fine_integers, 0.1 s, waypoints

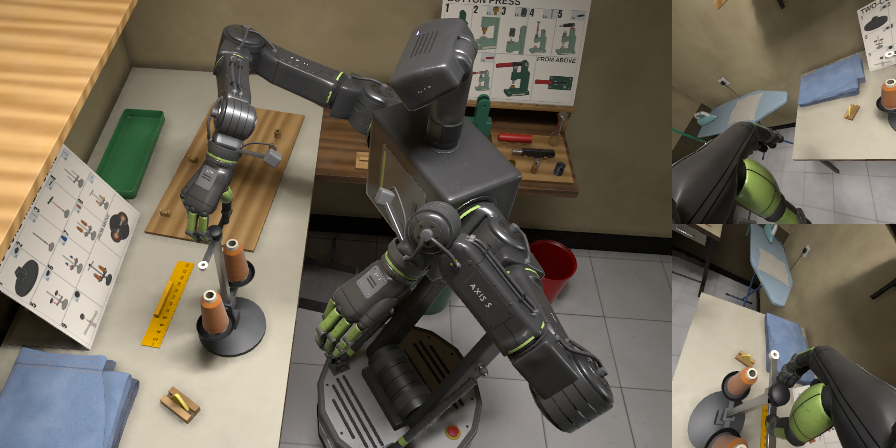R 456 -105 355, 1 -1 -100, 87 48 0, 43, tips 15 18 124, 24 75 125, 6 76 125, -10 40 66, -21 40 59. L 342 258 447, 0 -1 -100, -100 0 0, 96, tips 15 12 123, 21 -106 124, 4 -106 125, -13 -107 122, -28 -104 102. Base. Camera 633 724 1311, -31 -58 -75, -89 45 2
45602,-10529,35549,15889,26952,-60,4267,1504,1787,12425,2403,7516,12505,602,7591,12534,-960,3991,6598,-2098,3960,5943,34220,25775,44724,22146,-22157,32,9600,1507,1199,12309,2108,-10566,12423,399,-10620,12530,-1253,-10688,12155,-2814,-10438,10222,0,0,0

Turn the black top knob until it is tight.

45497,-10646,37873,16005,26850,-15,4209,1478,1788,12434,2372,7473,12502,648,7602,12516,-965,3982,6593,-2074,3956,5943,34198,25798,44731,22217,-22212,4,9600,1507,1198,12309,2109,-10566,12423,399,-10620,12529,-1253,-10688,12155,-2814,-10438,10221,11,-1,1
